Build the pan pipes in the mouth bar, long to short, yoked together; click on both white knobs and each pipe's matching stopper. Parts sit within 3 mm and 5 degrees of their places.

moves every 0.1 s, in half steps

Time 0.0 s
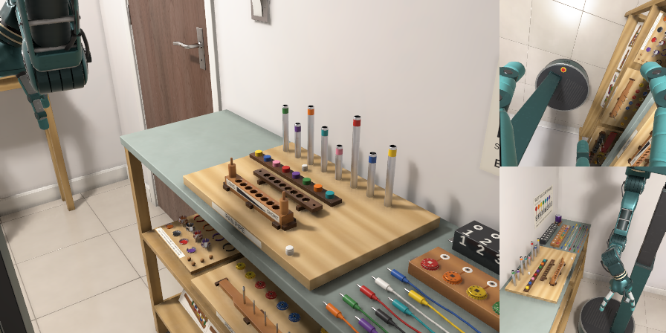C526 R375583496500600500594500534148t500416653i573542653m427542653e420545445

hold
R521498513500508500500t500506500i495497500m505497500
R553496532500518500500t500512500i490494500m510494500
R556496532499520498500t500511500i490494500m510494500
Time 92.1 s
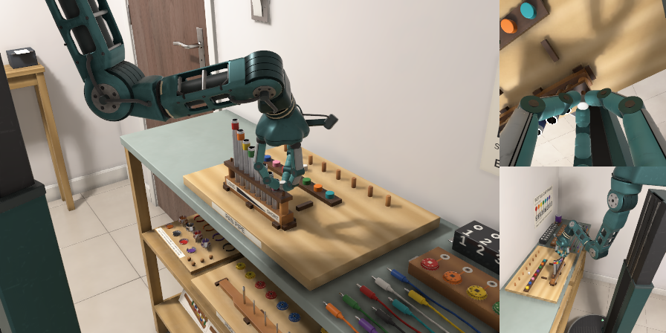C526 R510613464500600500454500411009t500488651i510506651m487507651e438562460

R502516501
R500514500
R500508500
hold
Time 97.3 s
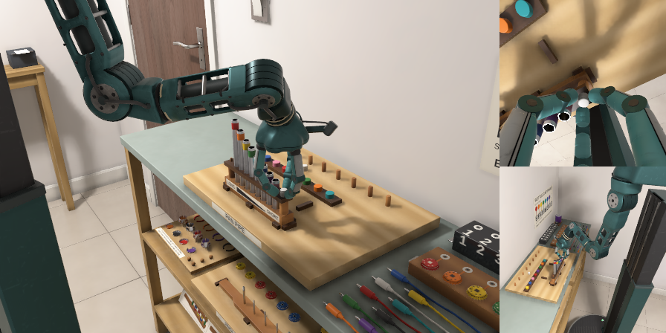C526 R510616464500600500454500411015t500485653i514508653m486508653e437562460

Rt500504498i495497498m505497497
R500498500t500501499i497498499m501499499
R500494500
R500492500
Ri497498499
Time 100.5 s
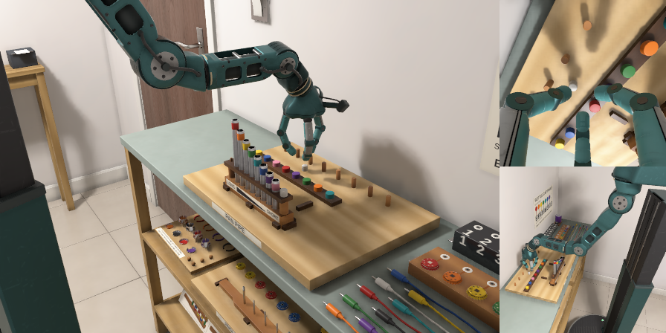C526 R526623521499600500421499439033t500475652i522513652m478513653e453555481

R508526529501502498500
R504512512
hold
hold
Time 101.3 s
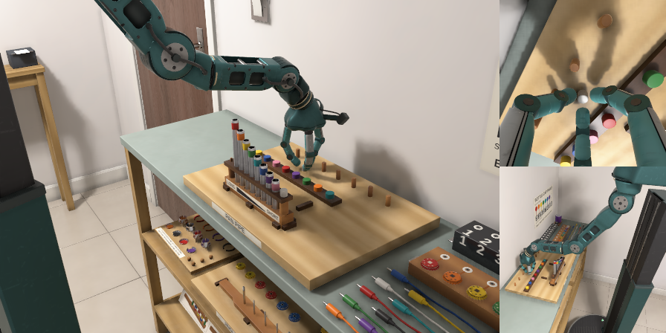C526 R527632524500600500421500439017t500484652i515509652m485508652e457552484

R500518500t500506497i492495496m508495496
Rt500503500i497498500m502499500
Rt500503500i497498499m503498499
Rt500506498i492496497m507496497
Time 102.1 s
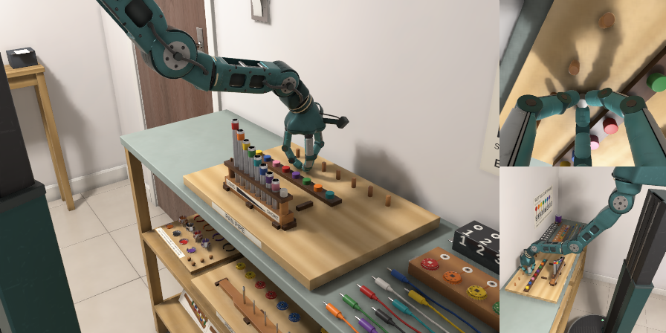C526 R527633524500600500421500439009t500486651i511506650m489506650e458551485

R493478497
R481460494
R456452487
R433452480
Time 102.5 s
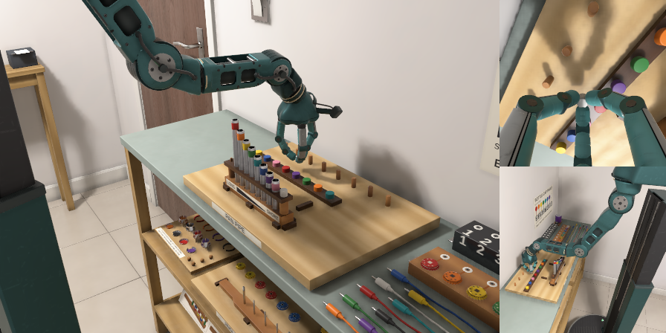C526 R521625522501600500421500439009t500486651i511506651m489506651e451556481

R424458474
R430464476499498502500
R446474483499488502500
R464482488499476502500
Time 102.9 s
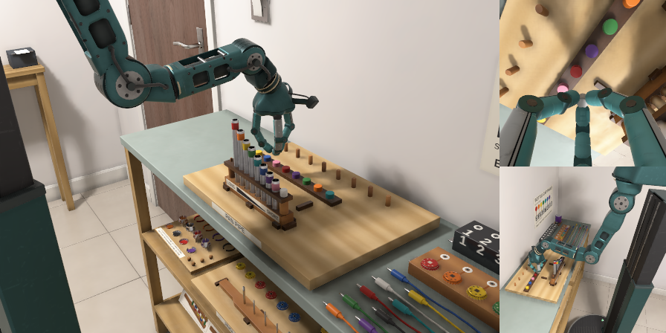C526 R508618518501600500424501434009t500486651i511506651m489506651e437561475

R471486491499466502500
R473486492499460502500
R472486489500460500500
R472486489500460500500
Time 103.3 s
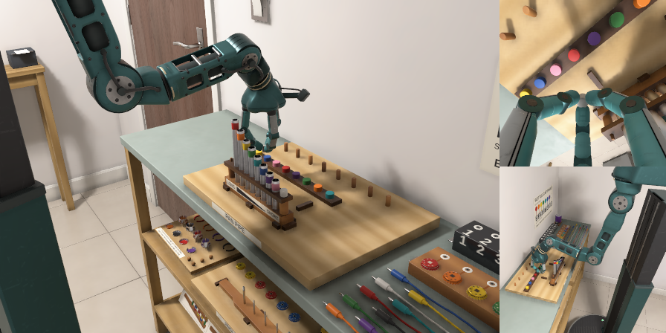C526 R502615516501600500445500416009t500486651i511506651m489506650e434563472

R472486489500460500500
R472486489499460502500
R472486489501460503500
R475486488501460503500
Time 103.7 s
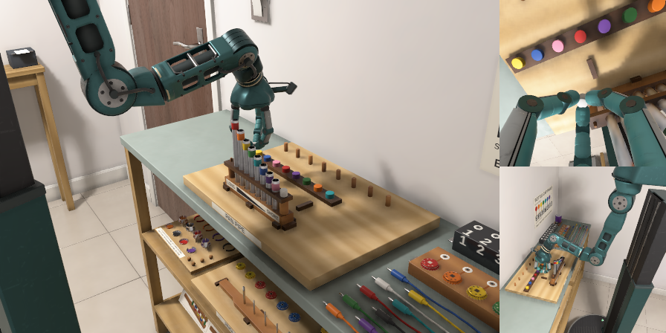C526 R496612514501600500472500404009t500486651i511506651m489506650e431563470

R475486488500460500500
R475486488500460500500
R474486485499460502500
R474486485499460502500
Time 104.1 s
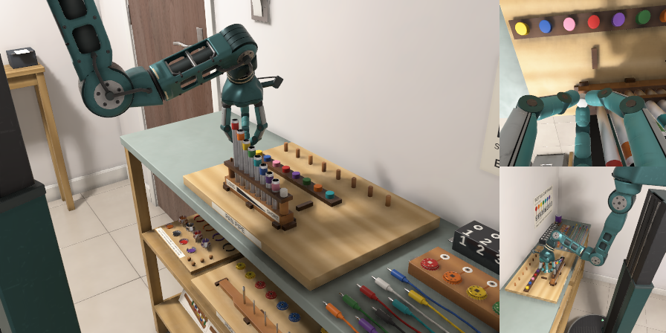C526 R491609511501600500500500400009t500486651i511506651m489506650e430563469

R475486486499460502500
R476488484499460502500
R476490484500460500500
R476496484500464500500
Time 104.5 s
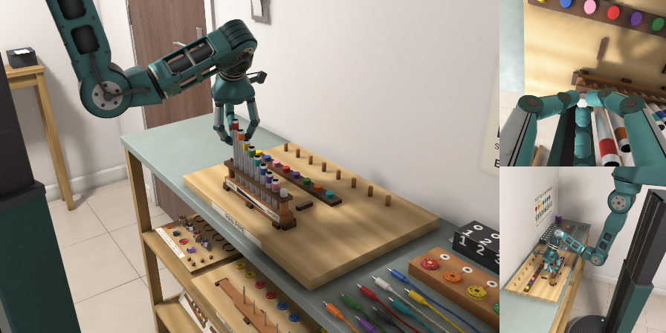C526 R486607508501600501529500404009t500486651i511506651m489506650e430563468

R479512487499478502500
R485524490499490502500
R491520494
hold
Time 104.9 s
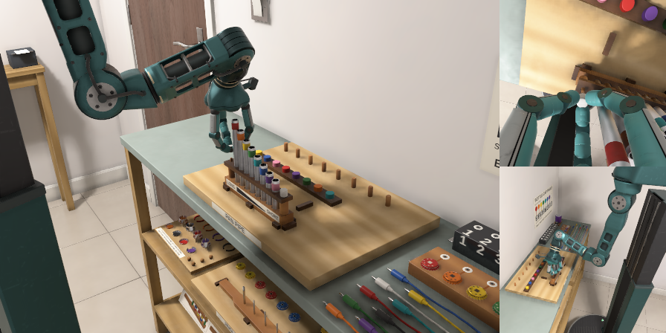C526 R483610506500600500536500407009t500486651i511506651m489506650e428564467

hold
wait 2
R498510499
R499518497t500511494i487494493m513493493
R499522497i487494493
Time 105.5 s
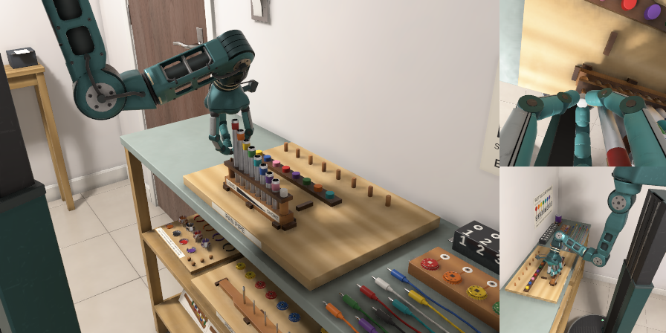C526 R483612506500600500536500407009t500487651i511506651m489506651e427564467

R503518499i486494492
R500516500i486494492
R500514500i487494492
Ri487494493
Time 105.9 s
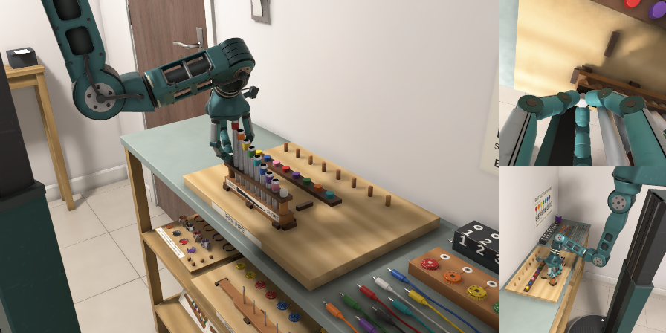C526 R483616506500600500536500407009t500487651i511506650m489506651e427564467

Ri487494493
Ri487494493
Ri487494493
R500500500t500508496i490496495m510494494
R499500502t500503498i496498498m504498498
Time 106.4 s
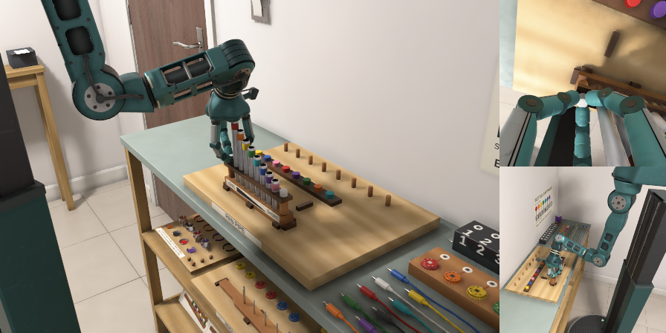C526 R483616506500600500536500407009t500487651i511506651m489506651e427564467

Rt500499500i501500500m499500500
R499500502t500499500m499501500
R499498502t500499500i501500500
R499494502
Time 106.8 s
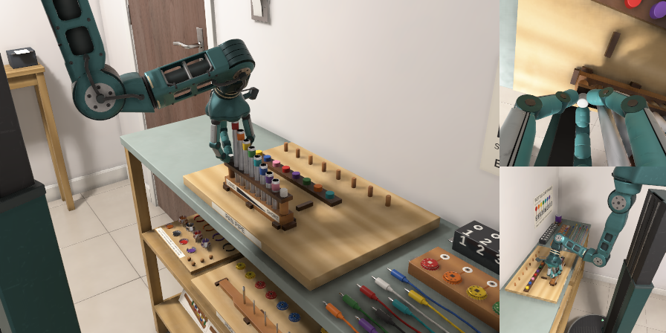C526 R483616506500600500536500407013t500485651i513507651m487507651e427564467

R500488500
R500490500
hold
Rt500499500i501500500m498501500
Rt500498501i502501501m498501501
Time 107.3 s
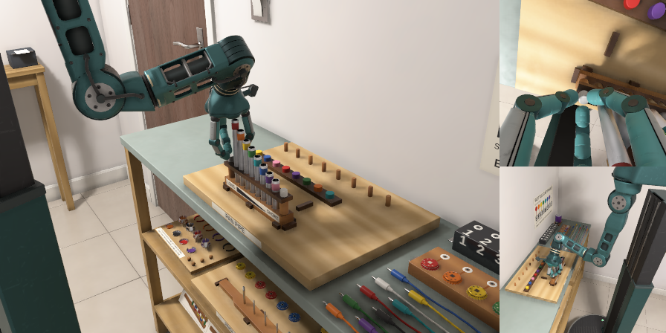C526 R483614506500600500536500407014t500484651i513508651m487508651e427564467

Rt500500501i500500501m500500501
Rt500503501i498499501m502499501
Ri497498501m503498501
Rt500504500i496498500m504498500
Rt500502499i497499499m502499499
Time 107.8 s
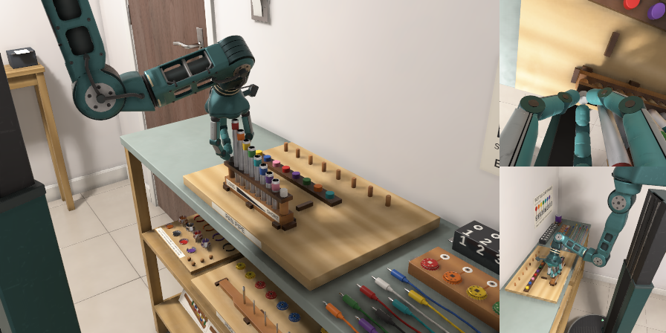C526 R483614506500600500536500407010t500487652i512507653m489507653e427564467

Rt500505498i493496496m507496496
hold
R500508500t500505498i493496497
R500516500i496497498
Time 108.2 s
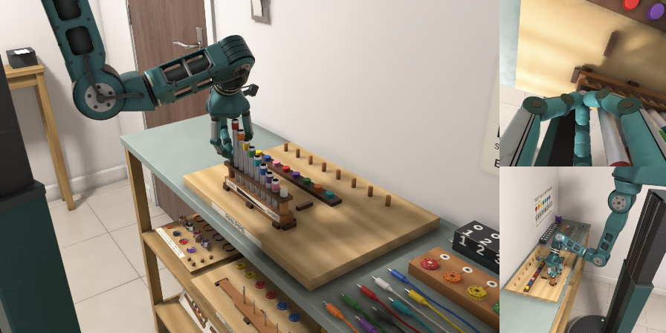C526 R483614506501600501536500407002t500491651i508505651m492505650e427564467

R500522500i495497498m505497498
R499524502t500503499i494496497m506496498
R499524502t500504498i493496496m507496496
Rt500505498i492495496m508495496
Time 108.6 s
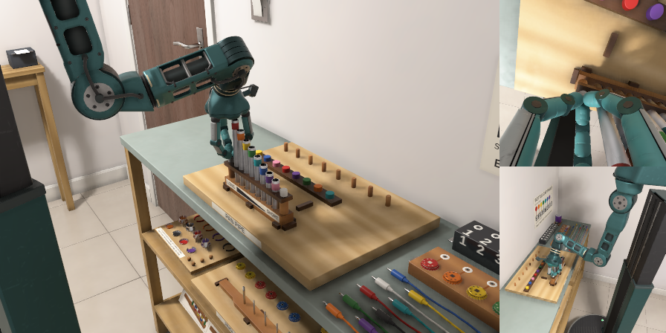C526 R483614506501600501536500407002t500492650i508505650m491505650e428564467

R499514502t500506497i491495495m509495495
R497504501i490494495m511494495
R499504502t500506497i489493494m512493494
Rt500507497i487493493m512493493
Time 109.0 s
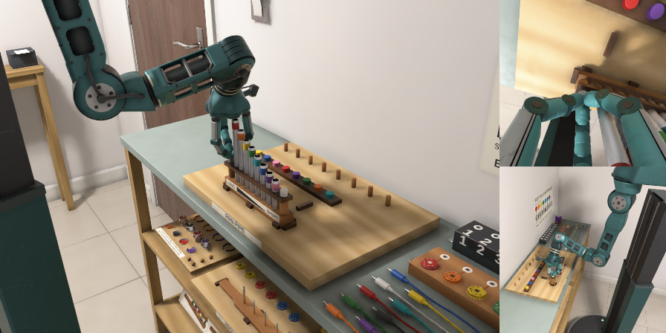C526 R483614506500600500536500407001t500493650i508505651m492505651e427564467

R498504499t500507496i486492492m513492492
Rt500508496i486492491m514492491
Rt500509495i485491490m515491490
hold
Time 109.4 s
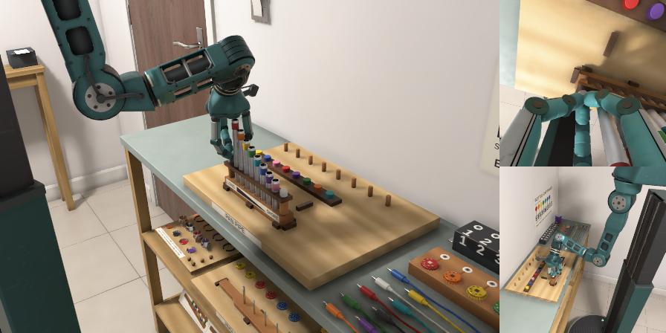C526 R483614506500600500536500407001t500493650i508505651m492505651e427564467

Rt500504497i490494493m510494493
Rt500495501i500500499m500500499
Rt500489502i507504501m493504501
Rt500488503i508505502m492505502
Rt500490503i509505503m491505503
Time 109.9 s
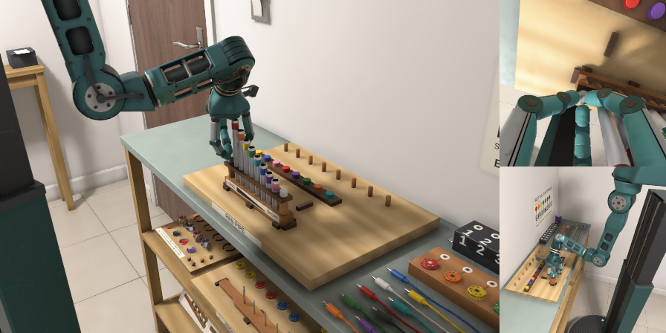C526 R483615506500600500536500407013t500484652i512507651m487507651e427564467

Rt500497501m496502502
R500506500i501501500
R500510500
R500508500
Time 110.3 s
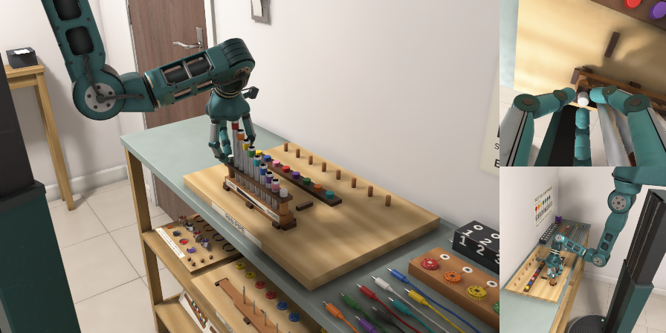C526 R483616506500600500536500407022t500481653i517510652m483510653e427564467

hold
hold
Rt500504499i498499500m503498499
Rt500506499i496498500m505497499
Rt500505500
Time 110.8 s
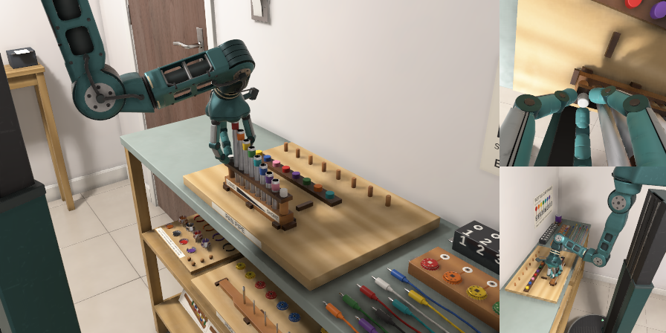C526 R483616506500600500536500407017t500484652i515509652m486508652e427564467

Rt500501500i498499500m501499500
Rt500503499i495497498m505497498
Rt500508496i489494494m511494494
Rt500510495i487492492m513492492
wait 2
R500496500
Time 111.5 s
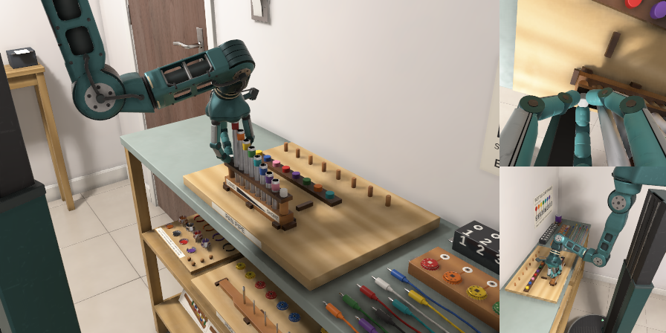C526 R483616506500600500536500407009t500487651i512507651m489506651e427564467

R500492500
hold
R499496502
Rt500509495i487492492m513492492
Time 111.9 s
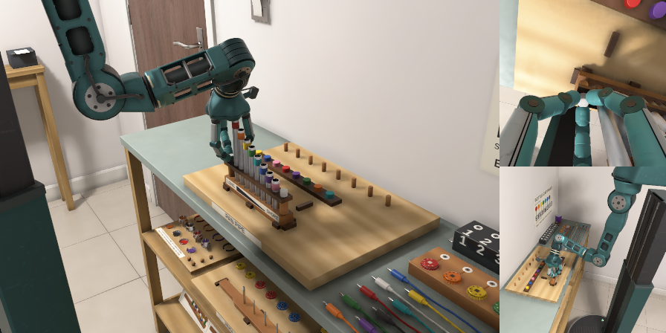C526 R483615506500600500536500407009t500488651i512507652m489506651e427564467

Rt500510495
hold
hold
hold
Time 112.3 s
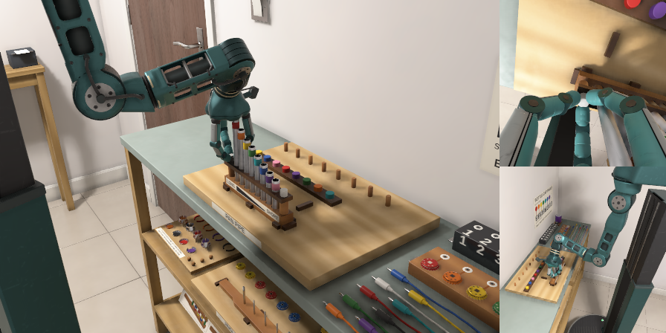C526 R483615506500600500536500407009t500488651i512507652m489506651e427564467

hold
hold
R500502500t500505498i493496496m507496496
R500504500t500501500i499500500m501500500
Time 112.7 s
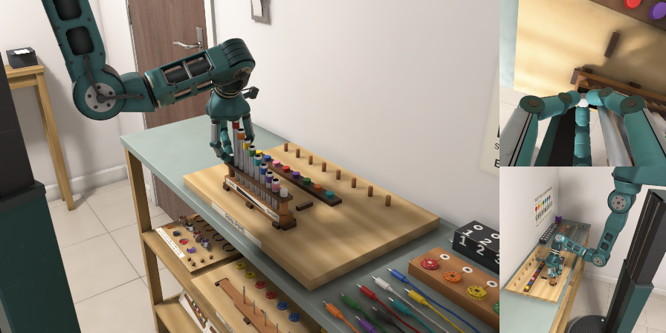C526 R483616506500600500536500407010t500487652i512507652m489507652e427564467

R500504500t500499500i501500500m499500500
R500502500t500499500i501501500m499501500
Rt500498499i502501499m498501499
R500498500t500497499i502501499m498501499
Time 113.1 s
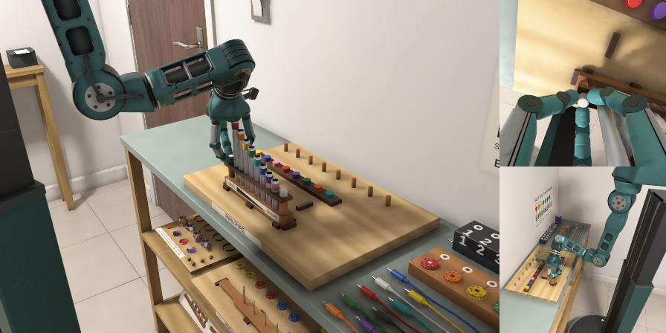C526 R483616506500600500536500407014t500485652i514508651m487508652e427564467

R500482500500502500500t500490500i508504500m492505500
R500466504500504500500t500488501i509505501m490506501
R501470520500510500500i508505501
R503484536500516500500
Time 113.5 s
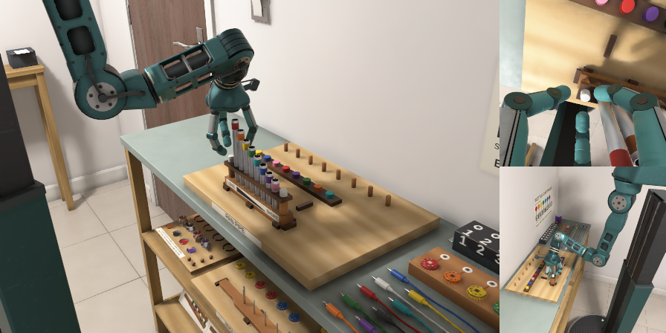C526 R483611509500600500531500405036t500473652i523513652m477513652e428564467

R510502549500524500500
R520514553500530500500t500499500
R540522546500534500500
R561524531500534500500
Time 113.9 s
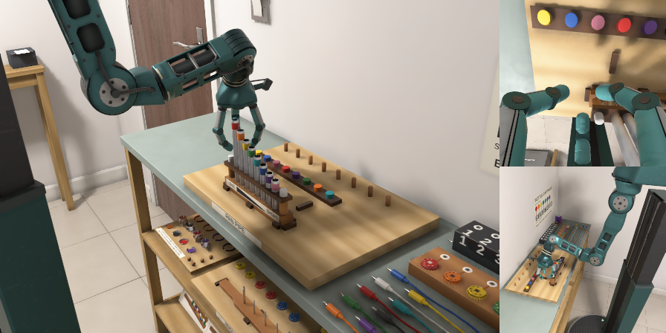C526 R489614518500600500510500400038t500472652i524514652m476514652e431563470

R576524515501528498500
R585524504501520498500
R589524499
R588524496
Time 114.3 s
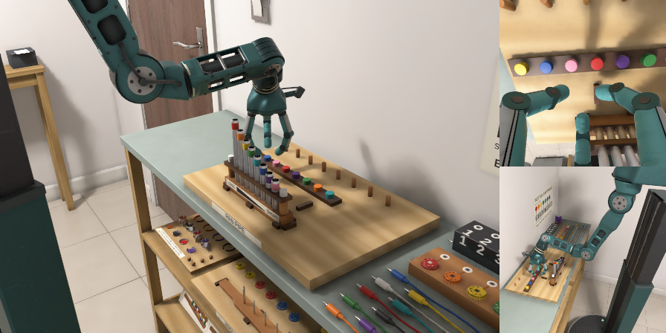C526 R507619519500600500498500400038t500472652i524514652m476514652e444560475

R568526497
R544526498
R520518499
hold
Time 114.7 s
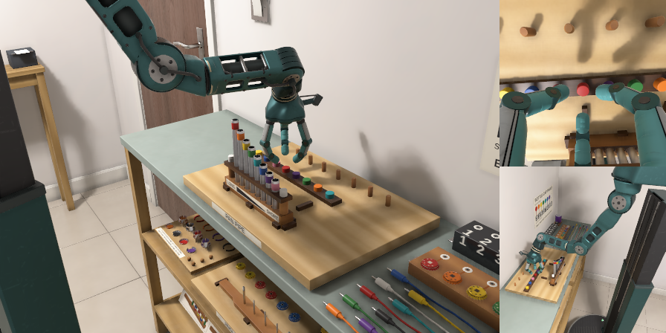C526 R515624519500600500498500400038t500472652i524514652m476514652e454555477

R500500500
hold
R500502500t500502500i498499500m502499500
R500516500t500505500i496498500m504498500
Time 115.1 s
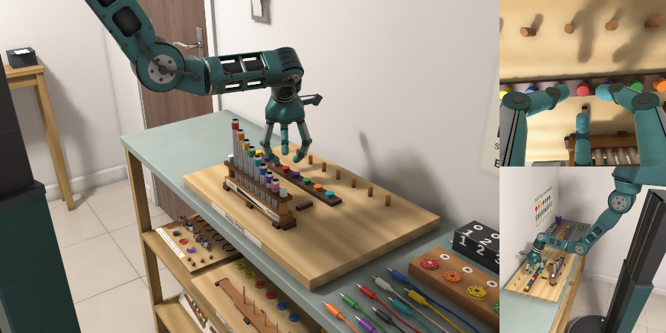C526 R515624519501600500498500400037t500473652i523513652m477513652e454555477

R500532500
R500536500t500505500i496498500m504498500
R500528500t500505500i496498500m504498500
R498516499i496498500m504498500
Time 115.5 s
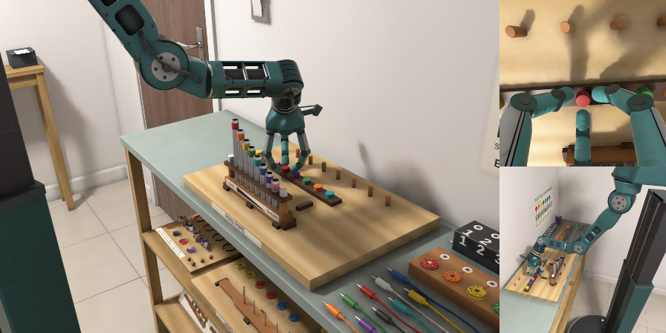C526 R515630519500600500498500400027t500479652i519511652m481511652e455555478

Rt500504500i496498500m504498500
Rt500504500i496498500m504498500
R500500500t500504500i496498500m504498500
Rt500504500i496498500m504498500
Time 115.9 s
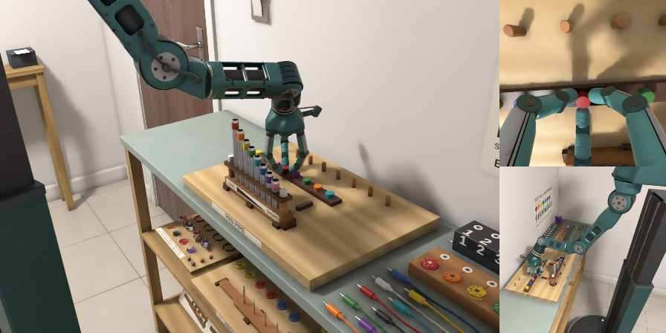C526 R515631519501600500498500400016t500484653i515509653m486508653e455555478

Rt500500501i499500500m504497500
Rt500513493i484491490m516490490
R500496500t500526484i469482475m531482475
R500474500500502500500t500530479i464479468m536479466
R498446499500506500500t500524485i470483477m530483476
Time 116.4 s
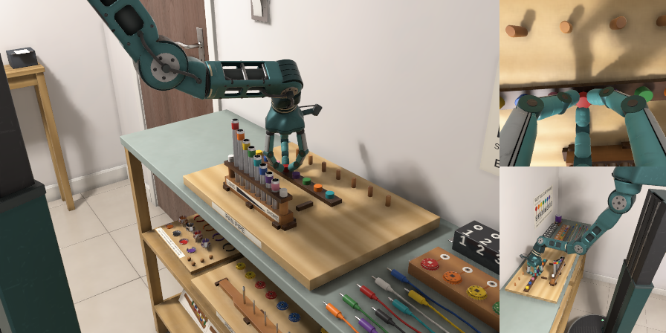C526 R515629519500600500498500400012t500486651i513508651m488507652e454555478

R491422494500510500500t500524485i469482476m530483476
R483408489500514500500t500527482i466480471m533481471
R471406480499518502500t500530479i463478466m536479466
R461408474499522502500t500532476i461477462m538478462
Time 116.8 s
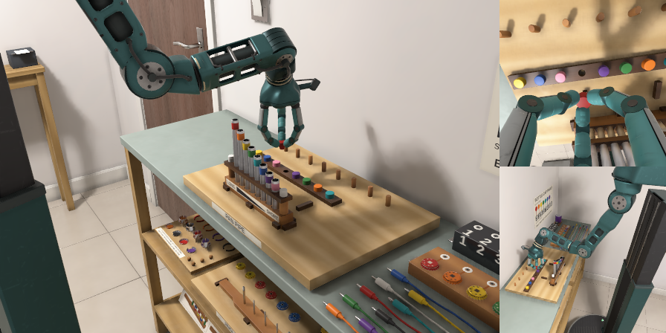C526 R511611517501600500488500401011t500487651i513508651m488507651e448558475

R451414467499526502500
R442420462500528500500t500531477
R437428458499530502500
R433432456499530502500
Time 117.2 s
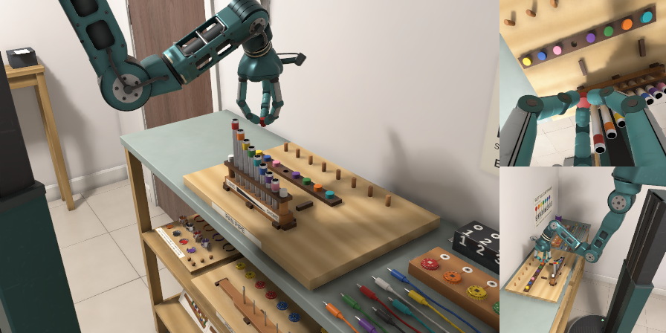C526 R500594509501600501469501405011t500487651i513508651m488507651e437562471

R436440460499528502500
R446450463499524502500
R460470471
R471486480
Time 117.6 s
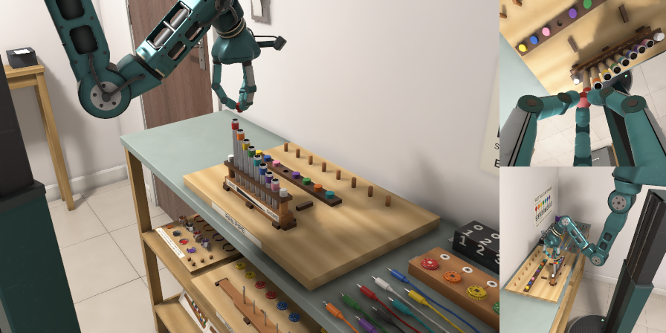C526 R489584502501600501455501411011t500487651i513508651m488507651e429564467

R485496490497500501500
hold
hold
hold
